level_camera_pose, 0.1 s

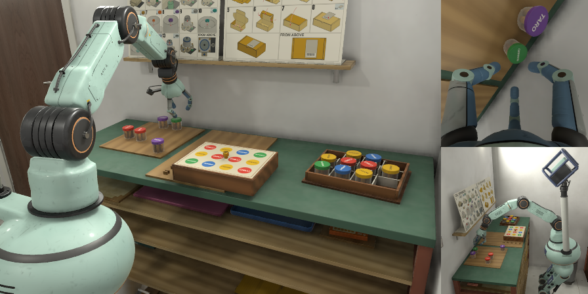R -195 432 1509, 10 91 40, 37 -41 84, 56, tips 0 -36 147, 31 17 147, -31 18 147. Base. Camera 535, -2 37 93, 100 5 0
R451608627510591540537459584056t500500500i500500500m500500500 B500500500

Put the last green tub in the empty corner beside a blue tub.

R452608627510591540537459584056 B499518500
